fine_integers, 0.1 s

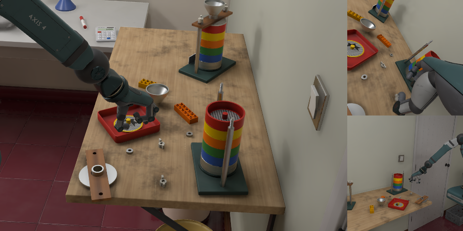R 421 339 154, 1 0 -100, 74 67 0, 23, tips 16 21 106, 16 75 108, 6 43 73. Base. Camera 654 -562 815, -13 82 -55, 98 19 5
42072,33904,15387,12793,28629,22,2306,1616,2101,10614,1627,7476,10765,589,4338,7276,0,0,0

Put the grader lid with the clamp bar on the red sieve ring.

38203,32308,12075,12436,28836,-95,2696,1611,1739,10651,1617,7508,10769,588,4358,7475,-5,0,0
